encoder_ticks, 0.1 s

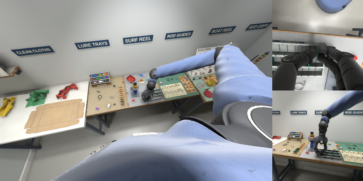R joints 74 50 -114 114 -55 -23 59, 563 -259 52, 2 8 -100, 3 100 8, 0, tips 0 -10 176, 15 11 177, -15 10 178. Torso joints 915. Head -15 56. Camera 125 -26 936, 54 -14 -83, -26 -97 0
2892,2615,748,3341,1424,1791,2725,0,0,-10,176,15,11,177,-15,10,178,915,1877,2686

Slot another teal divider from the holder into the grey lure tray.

2891,2614,748,3340,1425,1791,2724,0,0,-12,176,15,12,177,-15,12,178,915,1878,2686
